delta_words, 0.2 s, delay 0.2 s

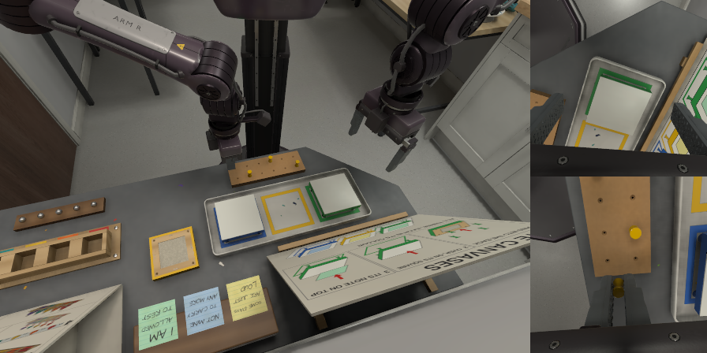R -78 554 419, 0 100 0, 27 0 -96, 10. L 247 445 385, 0 100 0, 51 0 -86, 110. Base. Camera 1415, 2 83 56, 100 -2 0

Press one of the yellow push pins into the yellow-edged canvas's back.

R left 41 up 12 near 76 tipaway 0 close 10 L left 1 B500500500
